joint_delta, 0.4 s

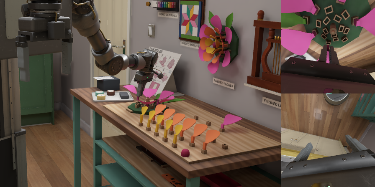R joints 124 36 -118 108 -75 24 159, 505 -278 1261, 0 0 -100, 0 100 0, 110. L joints -11 38 82 56 21 -95 78, -28 823 928, -25 -1 -97, 5 -100 0, 10. Torso joints 927. Base. Camera 1203 -893 1432, -57 79 -23, 81 59 2

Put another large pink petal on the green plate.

R500499500500500500500500 L511499508473494532495500
